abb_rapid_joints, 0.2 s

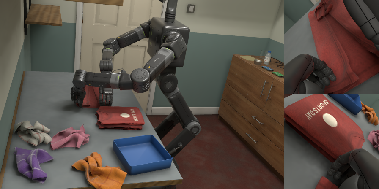R joints 63 -4 -90 75 70 -48 -13, 357 217 20, 0 0 -100, 0 100 0, 37, tips 15 21 124, 21 73 125, 4 73 125, -13 73 121, -28 75 110. L joints 55 38 -59 66 98 -73 -76, 511 217 19, 1 0 -100, 0 100 0, 36, tips 15 -21 125, 21 -72 125, 4 -73 126, -13 -72 121, -28 -75 109. Torso joints 342. Base. Camera 608 1755 784, -26 -88 -40, -97 22 13
T_ROB_R: MoveAbsJ [63.1,-3.7,-90.2,75.4,70.3,-48.3,-12.8], vmax, fine, tool0;
T_ROB_R: g_MoveTo 36.8;
T_ROB_R: Set_thumb [14.7,20.8,124.1];
T_ROB_R: Set_index [20.9,72.6,125.2];
T_ROB_R: Set_middle [4.0,72.6,124.7];
T_ROB_R: Set_ring [-12.8,72.8,121.3];
T_ROB_R: Set_little [-28.0,74.8,109.6];
T_ROB_L: MoveAbsJ [54.6,38.1,-59.0,65.8,97.6,-72.5,-75.9], vmax, fine, tool0;
T_ROB_L: g_MoveTo 36.5;
T_ROB_L: Set_thumb [15.2,-21.1,124.5];
T_ROB_L: Set_index [21.2,-72.4,125.3];
T_ROB_L: Set_middle [4.3,-72.7,125.6];
T_ROB_L: Set_ring [-12.9,-72.3,121.3];
T_ROB_L: Set_little [-27.8,-75.2,109.0];
Set_torso [342.1];
Set_base [0.0,0.0,0.0];

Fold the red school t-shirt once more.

T_ROB_R: MoveAbsJ [62.9,-4.0,-90.3,74.9,70.3,-48.2,-13.0], vmax, fine, tool0;
T_ROB_R: g_MoveTo 36.9;
T_ROB_R: Set_thumb [15.0,20.5,123.9];
T_ROB_R: Set_index [20.8,73.0,125.1];
T_ROB_R: Set_middle [3.7,73.5,124.6];
T_ROB_R: Set_little [-28.0,75.0,109.6];
T_ROB_L: MoveAbsJ [54.2,38.0,-59.0,65.5,97.5,-72.3,-76.3], vmax, fine, tool0;
T_ROB_L: g_MoveTo 36.4;
T_ROB_L: Set_thumb [15.1,-20.9,124.5];
T_ROB_L: Set_index [21.5,-71.7,125.4];
T_ROB_L: Set_middle [3.3,-71.7,124.6];
T_ROB_L: Set_ring [-13.0,-72.1,121.5];
T_ROB_L: Set_little [-27.8,-75.3,109.0];
